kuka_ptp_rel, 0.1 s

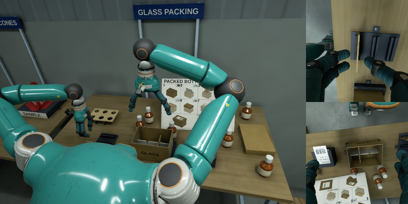R joints 111 50 -48 111 124 -112 7, 294 -77 1223, 0 0 -100, 0 100 0, 126, tips 0 -75 146, 12 74 147, -12 74 147. L joints 91 91 -75 133 -77 82 65, 321 273 1009, -1 -1 -100, 100 6 -1, 24, tips 0 21 145, 12 -20 146, -12 -20 146. Torso joints 485. Base. Camera -282 -295 1681, 78 27 -57, 29 -96 -6

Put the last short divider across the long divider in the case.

R: PTP_REL {A1 0.05, A2 -0.02, A3 0.01, A4 0.05, A5 0.05, A6 0.02, A7 0.09}
L: PTP_REL {A1 -0.10, A2 0.08, A3 -0.08, A4 0.09, A5 -0.06, A6 0.02, A7 0.10}
L: GRIP(23.8)
